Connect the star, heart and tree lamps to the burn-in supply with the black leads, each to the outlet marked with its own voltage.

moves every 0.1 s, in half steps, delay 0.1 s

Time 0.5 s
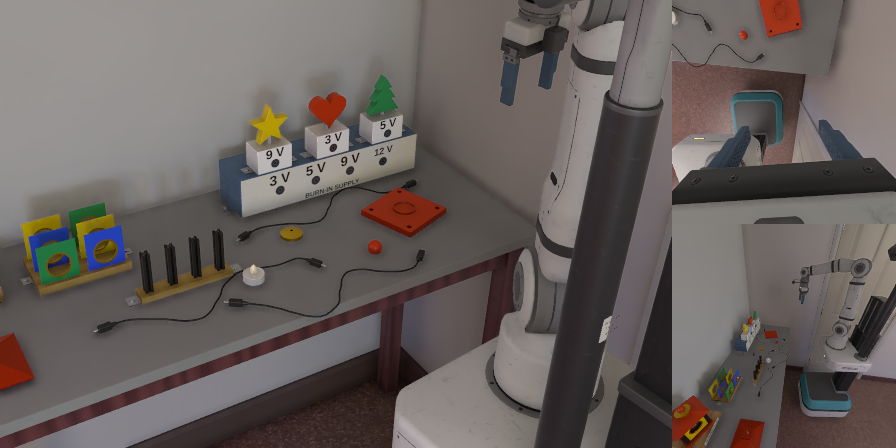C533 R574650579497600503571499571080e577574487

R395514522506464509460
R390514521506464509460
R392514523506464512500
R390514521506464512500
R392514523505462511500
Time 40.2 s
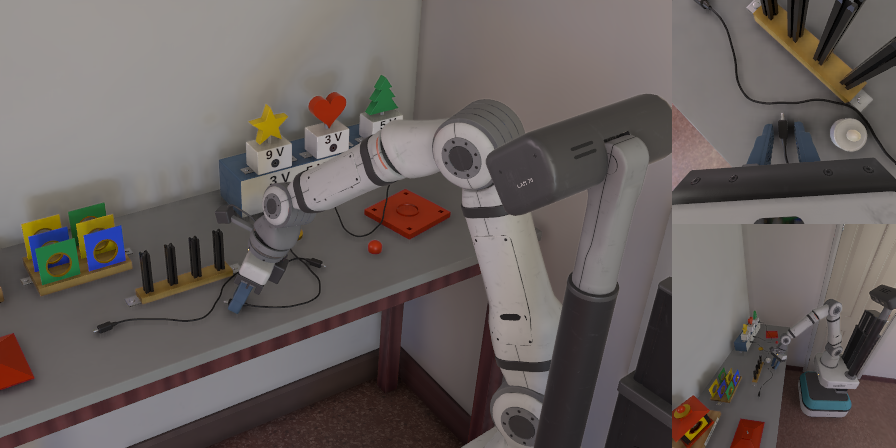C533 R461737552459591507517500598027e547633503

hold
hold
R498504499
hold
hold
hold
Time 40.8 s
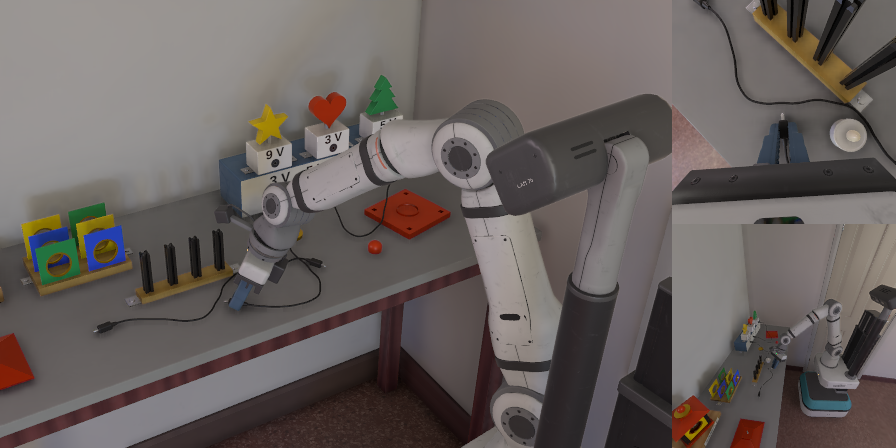C533 R461737552459591507517500598011e547633503

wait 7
R498486499
R500464500500504500500
R501432503502508501500
R502412508500512500500
R507402525500518500500
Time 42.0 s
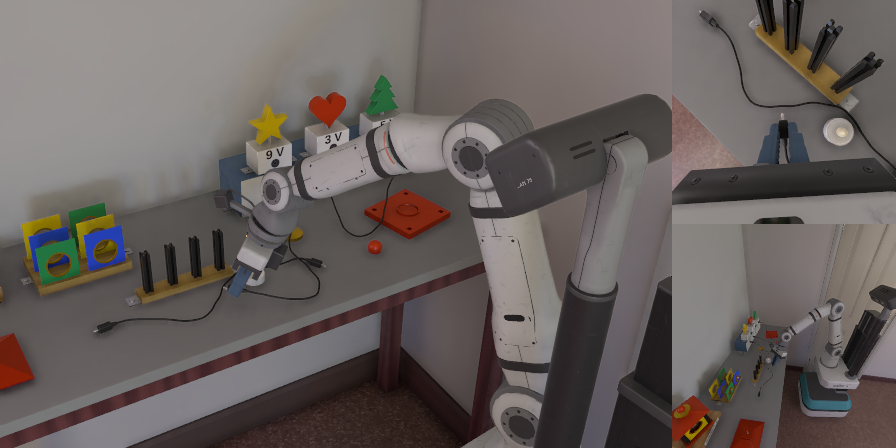C533 R461725552460591509522500597011e552631499

R513404545500524500500
R518418569500530500500
R522434588500534500500
R526450600500536500500
R528458604500536500500
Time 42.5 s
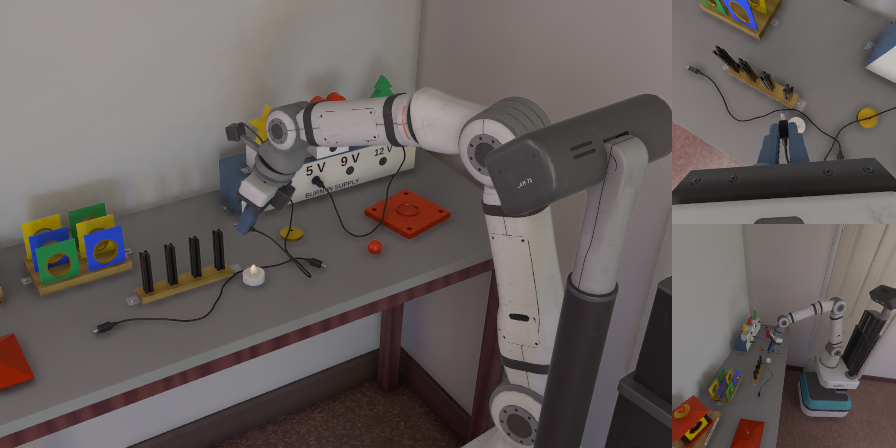C533 R466705571464591519548501588011e555630501

R531462606502536501500
R535464604503536499500
R544468601501534498500
R552476597500530500500
R568484588502524501500
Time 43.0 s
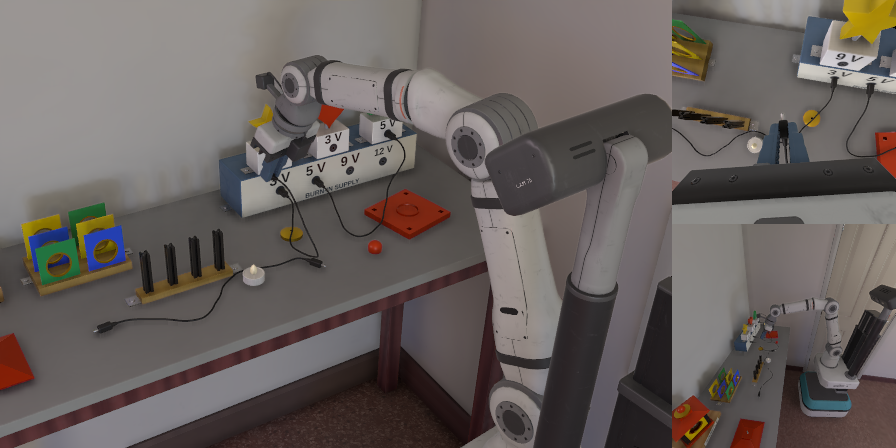C533 R477696598471591529572501569011e553634511

R579490579502520501500
R589496571501516498500
R592502568501512498500
R593504566500510500500
R588510566500510500500
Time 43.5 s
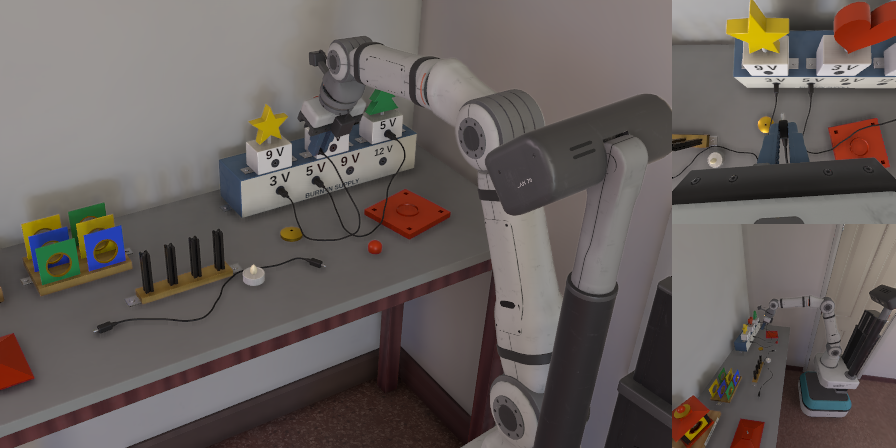C533 R499695618475591533581501558011e558634517

R573528574500510500500
R550544578501508498500
R518562576501506498500
R491564562
R481556545
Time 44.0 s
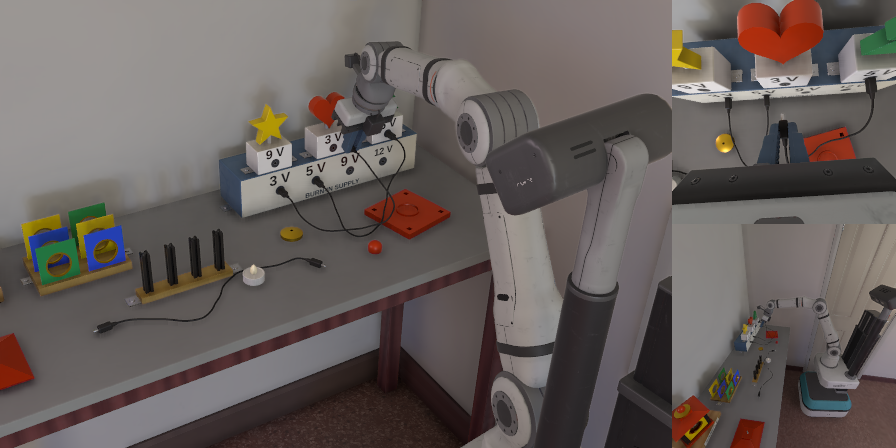C533 R509708637478591535585500553011e557641531

R482538529
R491518513
hold
hold
hold
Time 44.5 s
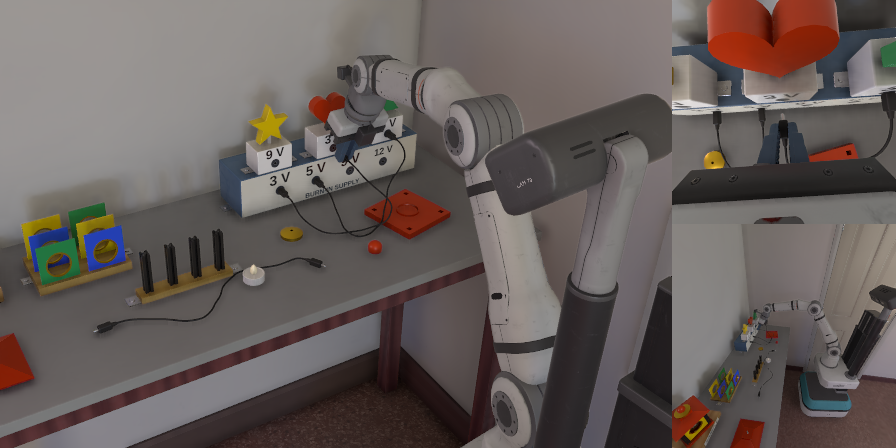C533 R507713641478591535585500553011e555644535

R497498505498500499500
R493498510497500498500
R493498514497500498500
R493496514497500498500
R494498513
R491500513
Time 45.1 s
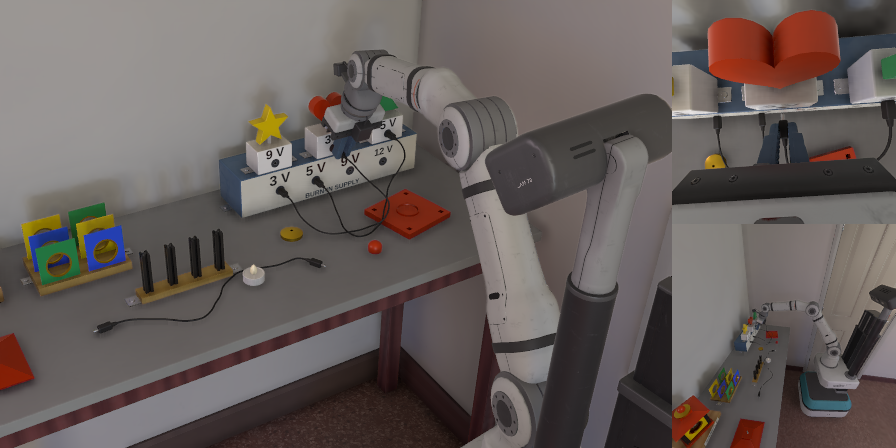C533 R506712644480592533585500553011e553648540

R492498512
R491500513
R489500519503500502500
R485500521505500503500
R484500523507500505500
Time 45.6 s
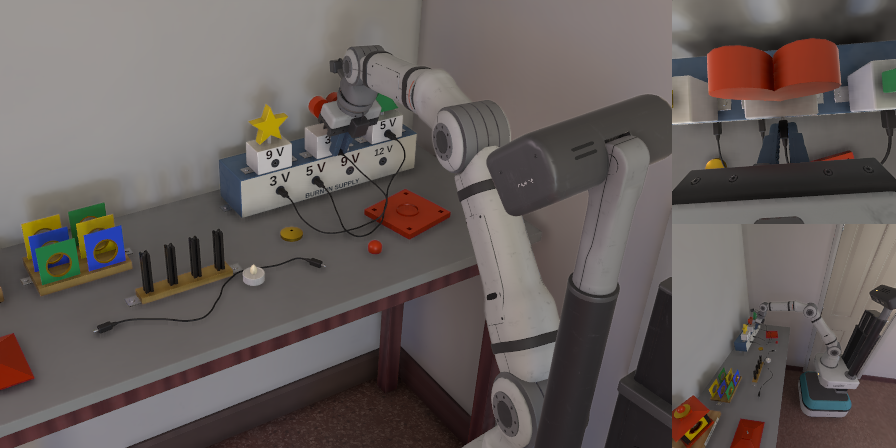C533 R505712646480593532585500553011e551651543

R484500523508500506500
R484500523
hold
hold
R489500516507500505500
R493500510505500503500
